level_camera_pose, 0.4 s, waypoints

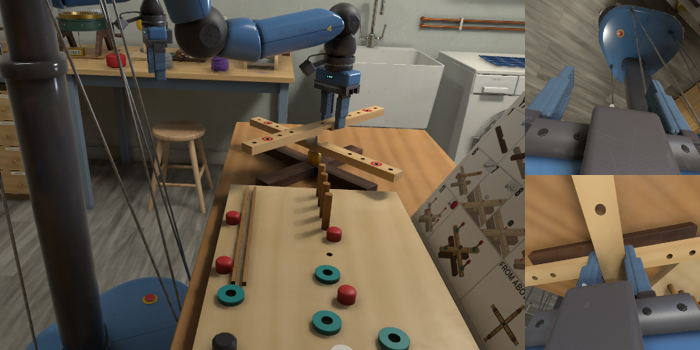R 177 314 993, 1 100 0, 66 0 -75, 31. L -284 262 1225, 0 100 0, 39 0 -92, 94. Base. Camera 438, 1 42 91, 100 -3 0
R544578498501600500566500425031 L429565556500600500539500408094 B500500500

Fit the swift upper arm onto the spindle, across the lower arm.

R542584501500600500566500425000 L429566556
